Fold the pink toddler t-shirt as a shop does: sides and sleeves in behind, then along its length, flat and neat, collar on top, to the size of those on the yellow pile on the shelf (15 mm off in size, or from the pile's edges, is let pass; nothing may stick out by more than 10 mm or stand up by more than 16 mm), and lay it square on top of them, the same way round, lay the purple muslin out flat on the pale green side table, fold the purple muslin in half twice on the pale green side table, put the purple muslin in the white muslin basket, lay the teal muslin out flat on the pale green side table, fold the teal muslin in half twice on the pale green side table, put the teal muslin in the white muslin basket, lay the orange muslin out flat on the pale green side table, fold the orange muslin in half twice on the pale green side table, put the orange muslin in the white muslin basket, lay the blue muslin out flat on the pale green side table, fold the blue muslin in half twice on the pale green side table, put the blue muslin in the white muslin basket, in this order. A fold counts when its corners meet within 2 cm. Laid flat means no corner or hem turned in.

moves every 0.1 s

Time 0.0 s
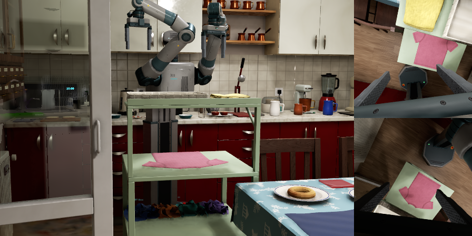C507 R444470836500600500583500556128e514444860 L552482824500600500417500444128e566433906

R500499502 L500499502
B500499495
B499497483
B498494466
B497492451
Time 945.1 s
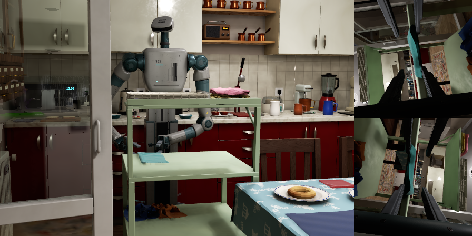C507 R443623846554503416500400497048e360572953 L471623851489503401499600504048e550593954

hold
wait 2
R501499501502500501492 L500499501501499500492
R501498502504500501500 L500499501503499501500
R501498500504500501492 L500499500503499501492
R501498498 L501499497502500501492
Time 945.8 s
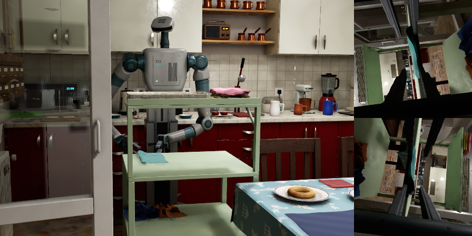C507 R443623846554506416501400493033e359571954 L471623851489506401499600506032e550593955

R502498495500500500493 L502499495501500500492
R502499495 L503499494500500500492
R502499496
hold
R501499500 L501499500
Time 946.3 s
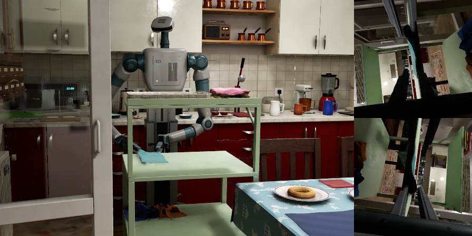C507 R444623844554506416501400494026e360571953 L471623849489506401499600506024e550593954

hold
hold
R500501501501499500492 L500501501500500500492
R500503501 L500503501501501500500
L500503501501501500493
R501501501500500500492
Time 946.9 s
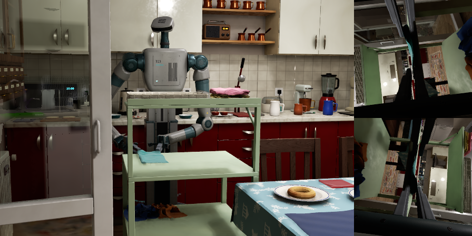C507 R444623844554507416501400493018e359571952 L471624849489507401499600507008e550593954

L501500501500500500497
R501499501500500501496
L501499501500500500497
R501499501500500500497
hold
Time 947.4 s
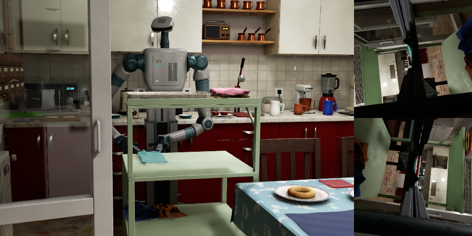C507 R444623844554507416502400493002e359571952 L471624849489507401499600507002e550593954

hold
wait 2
R500490500507501502500 L501490502507499502500
R500480500514501504500 L502479503514499504500
R502471498520500505500 L502470501520499505500
R503468497521499505500e548510555 L503468498521500505500
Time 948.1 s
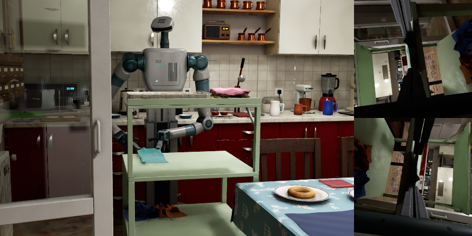C507 R444619844553519417504402480002e362571961 L471619850489519402496598520002e551593958

R503467495521499504500e563518545 L502468494521500505500
R502469493521500505500e565523527 L502469492521500505500
R501470492522501505500e557525505 L501469491522501505500
R500471492523501506500e544527482 L501469491522501505500e492501466
R500472493523501505500e529526465 L501469492522501505500
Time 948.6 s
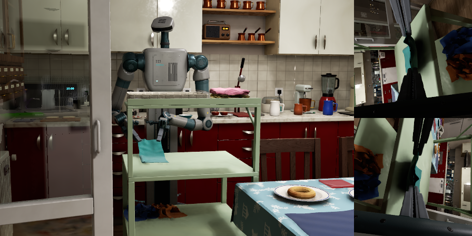C507 R445606841552545427510412453002e385579970 L473607846487546412489587547002e549594953

R500473494522500505500e516523452 L500471494522501505500
R500475495521500505500 L500473496521500505500
R501475496521500505500 L500474497521500504500
R501475497521500505500e490512424 L501474497520500504500
R502475497521500504500e486507417 L501474497520500504500
